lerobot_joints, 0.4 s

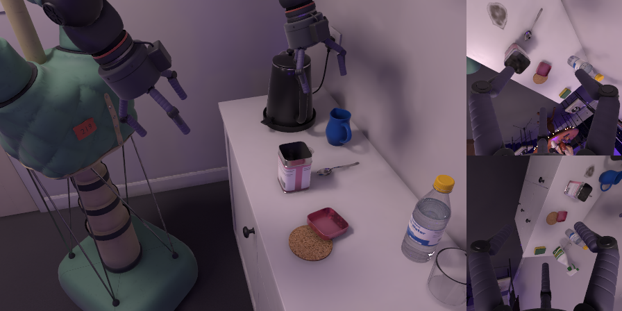R joints -5 25 7 98 -3 36 -7, 590 -103 344, 23 33 -92, -22 93 27, 102. L joints 3 43 4 74 -24 39 -50, 723 235 296, 35 -4 -94, 81 51 28, 102. Torso joints 341. Camera 1000 -475 687, -47 63 -62, 83 56 -6
{"right_j1.pos": -4.5, "right_j2.pos": 25.2, "right_j3.pos": 7.4, "right_j4.pos": 98.0, "right_j5.pos": -2.6, "right_j6.pos": 35.9, "right_j7.pos": -7.0, "right_grip.pos": 100, "left_j1.pos": 3.2, "left_j2.pos": 42.6, "left_j3.pos": 4.0, "left_j4.pos": 74.5, "left_j5.pos": -24.3, "left_j6.pos": 39.1, "left_j7.pos": -50.4, "left_grip.pos": 100, "t1.pos": 341.3}

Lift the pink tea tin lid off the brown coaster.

{"right_j1.pos": -2.2, "right_j2.pos": 27.5, "right_j3.pos": 8.1, "right_j4.pos": 95.6, "right_j5.pos": 11.1, "right_j6.pos": 32.1, "right_j7.pos": -24.5, "right_grip.pos": 100, "left_j1.pos": 0.9, "left_j2.pos": 48.5, "left_j3.pos": 3.0, "left_j4.pos": 69.2, "left_j5.pos": -17.3, "left_j6.pos": 34.3, "left_j7.pos": -72.8, "left_grip.pos": 100, "t1.pos": 341.3}
